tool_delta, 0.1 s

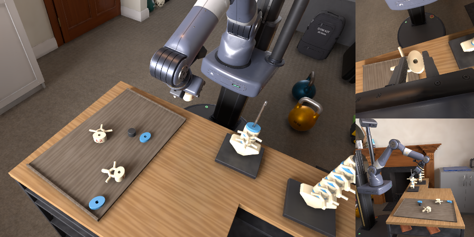R 83 473 576, 33 74 59, 88 0 -48, 33. Base. Camera 716, 7 73 68, 100 -9 0

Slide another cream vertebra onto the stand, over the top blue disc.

R514523499519500479467 B500500500
